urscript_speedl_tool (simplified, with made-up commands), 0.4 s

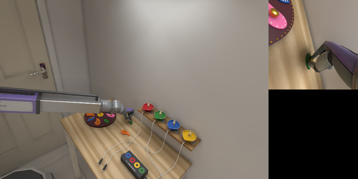R 29 801 849, 40 90 -15, 34 0 94, 0, tips 15 39 121, 16 62 122, 7 34 81, -8 30 73, -16 31 63. Base. Camera 825, 4 53 85, 100 -8 0

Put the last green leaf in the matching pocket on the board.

speedl(in_tool([-0.003, -0.010, -0.064, -0.04, 0.00, -0.10]), a=5)
rq_move(255)
set_thumb([0.000, 0.003, -0.001])
set_index([0.000, -0.003, 0.000])
set_middle([-0.001, -0.001, -0.009])
set_ring([0.001, -0.003, -0.010])
set_little([-0.001, -0.001, -0.008])
set_base([0.000, 0.000, 0.000])
